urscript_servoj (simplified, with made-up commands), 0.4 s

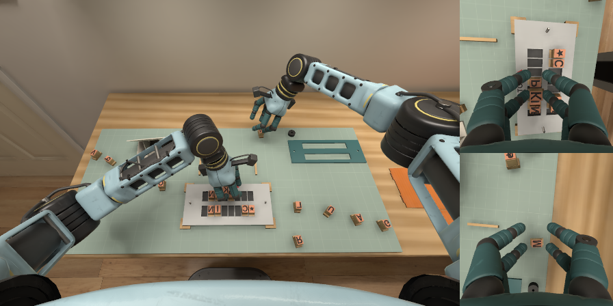R joints 75 20 -92 47 110 -67 14, 593 -97 879, -4 42 -90, 99 10 0, 31, tips 19 -24 131, 19 24 131, -19 23 131, -19 -23 131. L joints 34 21 -57 108 53 -95 67, 360 -6 875, -10 -27 -96, -99 -1 11, 16, tips 19 16 131, 19 -16 131, -19 -17 131, -19 17 131. Torso joints 743. Base. Head 0 57. Camera 124 0 1429, 54 0 -84, 0 -100 0
right: servoj([1.3104, 0.3518, -1.6127, 0.8290, 1.9158, -1.1631, 0.2427])
right: rq_move(184)
right: set_thumb([0.019, -0.024, 0.131])
right: set_index([0.019, 0.024, 0.131])
right: set_middle([-0.019, 0.023, 0.131])
right: set_ring([-0.019, -0.023, 0.131])
left: servoj([0.5871, 0.3640, -0.9935, 1.8815, 0.9292, -1.6569, 1.1741])
left: rq_move(220)
left: set_thumb([0.019, 0.016, 0.131])
left: set_index([0.019, -0.016, 0.131])
left: set_middle([-0.019, -0.017, 0.131])
left: set_ring([-0.019, 0.017, 0.131])
set_torso([0.743])
set_base([0.000, 0.000, 0.0000])
set_head([0.0001, 1.0007])

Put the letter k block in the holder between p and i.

right: servoj([1.2754, 0.3042, -1.6080, 0.7441, 1.9098, -1.1571, 0.1920])
right: rq_move(182)
right: set_middle([-0.019, 0.024, 0.131])
right: set_ring([-0.019, -0.024, 0.131])
left: servoj([0.5678, 0.3668, -1.0086, 1.8530, 0.9064, -1.6181, 1.1520])
left: rq_move(219)
left: set_middle([-0.019, -0.009, 0.129])
left: set_ring([-0.019, 0.010, 0.128])
